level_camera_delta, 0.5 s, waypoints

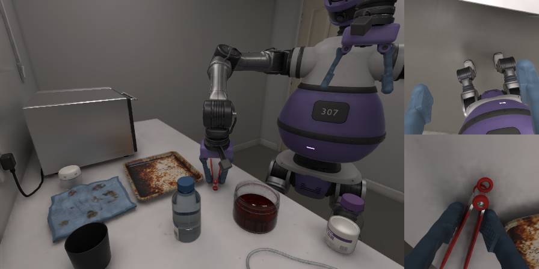R 41 326 498, 1 98 17, -100 0 7, 21. L 348 52 453, 0 100 0, -85 0 53, 100. Camera 346, 0 35 94, 100 0 0

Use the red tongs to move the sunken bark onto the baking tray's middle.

R498359505437503506499
